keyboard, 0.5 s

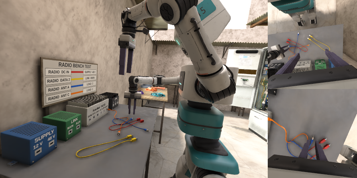R 9 335 1009, 2 100 3, 100 -1 -8, 25. L -41 12 681, -2 100 7, -22 6 -97, 116. Base. Camera 397, 1 14 99, 100 -8 0

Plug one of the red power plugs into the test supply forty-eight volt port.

R> d24 r23 s5 q45 l4 L> a35 f103 s8 i18 q3 j4 x84
